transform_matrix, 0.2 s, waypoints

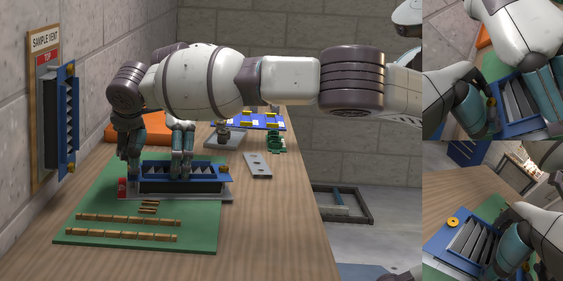R 781 205 70, 3 2 -100, -16 99 1, 97, tips 21 0 153, 30 117 154, 6 118 154. L 891 222 53, 1 -2 -100, -30 95 -3, 12, tips 25 -35 133, 26 -82 135, 9 -54 93. Base. Camera 688 1595 512, 1 -96 -26, -100 -3 5
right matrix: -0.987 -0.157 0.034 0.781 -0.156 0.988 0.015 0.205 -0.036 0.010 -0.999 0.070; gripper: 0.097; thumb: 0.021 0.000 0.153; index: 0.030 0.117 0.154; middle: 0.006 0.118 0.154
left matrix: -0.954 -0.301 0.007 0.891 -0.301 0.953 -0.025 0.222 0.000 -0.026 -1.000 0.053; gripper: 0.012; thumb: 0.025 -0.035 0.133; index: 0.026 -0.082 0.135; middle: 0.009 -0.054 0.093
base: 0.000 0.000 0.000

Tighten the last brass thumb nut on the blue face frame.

right matrix: -0.987 -0.157 0.030 0.783 -0.157 0.988 0.008 0.204 -0.030 0.003 -1.000 0.059; gripper: 0.082; thumb: 0.023 0.028 0.153; index: 0.029 0.099 0.156; middle: 0.005 0.108 0.154
left matrix: -0.945 -0.326 0.005 0.892 -0.326 0.945 -0.022 0.223 0.003 -0.023 -1.000 0.051; gripper: 0.014; index: 0.026 -0.082 0.134
